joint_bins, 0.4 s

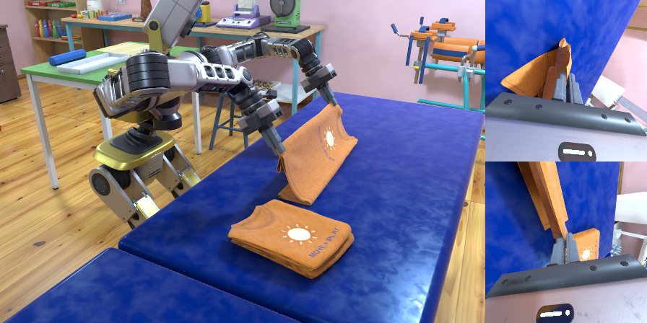R joints 118 29 -109 119 -107 73 3, 464 -70 141, 58 1 -82, 82 2 58, 4. L joints 113 85 -103 122 74 -69 -50, 454 366 141, 58 1 -81, 81 2 58, 4. Torso joints 230. Base. Camera 922 -1038 615, -46 78 -43, 87 50 -1

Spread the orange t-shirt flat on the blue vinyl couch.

130 129 130 136 129 132 134 12 129 137 131 138 128 124 128 11 128 128 128 128
